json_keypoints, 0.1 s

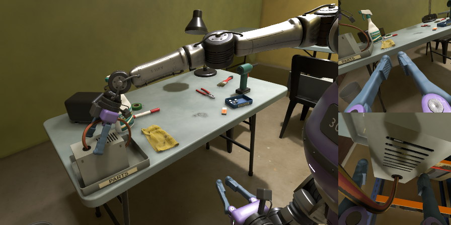R 797 -193 152, 52 26 -82, -46 89 -1, 100. L 420 -34 69, 26 -96 3, -96 -26 0, 14. Camera 582 389 548, -5 -88 -48, -99 9 -7
{"right": {"points": [735.4, -223.7, 249.9, 824.9, -245.9, 152.5, 769.7, -139.3, 151.5]}, "left": {"points": [388.7, 81.7, 64.5, 404.2, -38.4, 68.6, 436.6, -29.5, 68.5]}}

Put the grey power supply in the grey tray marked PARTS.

{"right": {"points": [735.0, -223.1, 247.0, 824.6, -245.3, 149.6, 769.5, -138.7, 148.6]}, "left": {"points": [388.9, 82.0, 64.7, 404.4, -38.1, 68.8, 436.8, -29.3, 68.7]}}
